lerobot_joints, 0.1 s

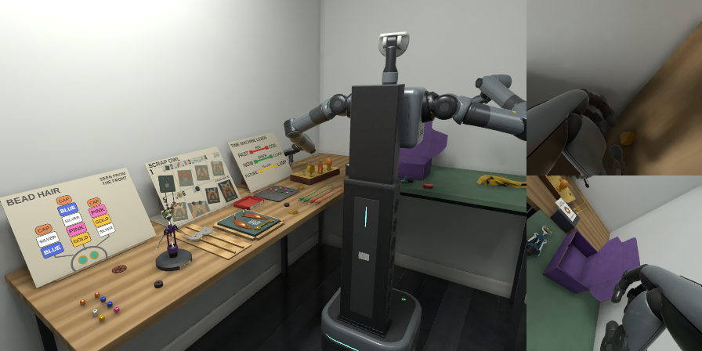R joints 0 74 21 132 94 -68 -37, 496 -293 1157, 41 -8 -91, 37 93 9, 14, tips 18 25 107, 26 68 109, 6 43 75, -13 40 66. L joints -11 67 -14 82 25 -89 95, 297 710 834, -39 8 -92, 9 -99 -13, 14, tips 17 -25 107, 26 -68 109, 6 -44 75, -13 -40 67. Torso joints 709. Base. Camera -1450 -410 1378, 77 57 -28, 58 -81 -4
{"right_j1.pos": -0.3, "right_j2.pos": 73.5, "right_j3.pos": 21.3, "right_j4.pos": 132.0, "right_j5.pos": 93.6, "right_j6.pos": -68.5, "right_j7.pos": -36.6, "right_grip.pos": 15, "right_thumb_x.pos": 17.6, "right_thumb_y.pos": 24.6, "right_thumb_z.pos": 107.5, "right_index_x.pos": 25.9, "right_index_y.pos": 67.9, "right_index_z.pos": 108.6, "right_middle_x.pos": 5.6, "right_middle_y.pos": 43.3, "right_middle_z.pos": 74.7, "right_ring_x.pos": -13.1, "right_ring_y.pos": 40.2, "right_ring_z.pos": 66.5, "left_j1.pos": -11.2, "left_j2.pos": 66.8, "left_j3.pos": -14.2, "left_j4.pos": 82.2, "left_j5.pos": 24.8, "left_j6.pos": -88.8, "left_j7.pos": 95.0, "left_grip.pos": 15, "left_thumb_x.pos": 17.0, "left_thumb_y.pos": -25.2, "left_thumb_z.pos": 107.5, "left_index_x.pos": 25.9, "left_index_y.pos": -67.9, "left_index_z.pos": 108.7, "left_middle_x.pos": 5.6, "left_middle_y.pos": -44.1, "left_middle_z.pos": 75.2, "left_ring_x.pos": -13.1, "left_ring_y.pos": -39.9, "left_ring_z.pos": 66.7, "t1.pos": 709.4, "forward.pos": 0.0, "left.pos": 0.0, "turn_left.pos": 0.0}

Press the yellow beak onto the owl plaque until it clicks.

{"right_j1.pos": -0.4, "right_j2.pos": 73.5, "right_j3.pos": 21.3, "right_j4.pos": 132.0, "right_j5.pos": 93.6, "right_j6.pos": -68.5, "right_j7.pos": -36.6, "right_grip.pos": 15, "right_thumb_x.pos": 17.6, "right_thumb_y.pos": 24.4, "right_thumb_z.pos": 107.5, "right_index_x.pos": 26.4, "right_index_y.pos": 67.7, "right_index_z.pos": 108.5, "right_middle_x.pos": 5.6, "right_middle_y.pos": 43.7, "right_middle_z.pos": 74.3, "right_ring_x.pos": -13.2, "right_ring_y.pos": 40.2, "right_ring_z.pos": 66.0, "left_j1.pos": -10.7, "left_j2.pos": 65.9, "left_j3.pos": -15.1, "left_j4.pos": 79.8, "left_j5.pos": 24.1, "left_j6.pos": -86.8, "left_j7.pos": 94.9, "left_grip.pos": 16, "left_thumb_x.pos": 16.9, "left_thumb_y.pos": -25.1, "left_thumb_z.pos": 107.4, "left_index_x.pos": 25.8, "left_index_y.pos": -68.0, "left_index_z.pos": 108.8, "left_middle_x.pos": 5.6, "left_middle_y.pos": -44.1, "left_middle_z.pos": 75.3, "left_ring_x.pos": -13.2, "left_ring_y.pos": -39.8, "left_ring_z.pos": 66.7, "t1.pos": 709.4, "forward.pos": 0.0, "left.pos": 0.0, "turn_left.pos": 0.0}
